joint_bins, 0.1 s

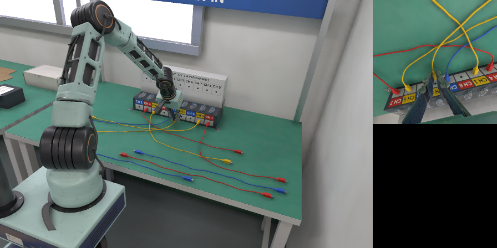R joints -22 41 -34 105 73 22 -65, 656 -39 45, 50 0 -86, 1 100 0, 11. Torso joints 290. Base. Camera -407 -434 674, 82 26 -50, 34 -94 6

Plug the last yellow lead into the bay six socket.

129 129 128 126 127 129 129 0 128 128 128 128
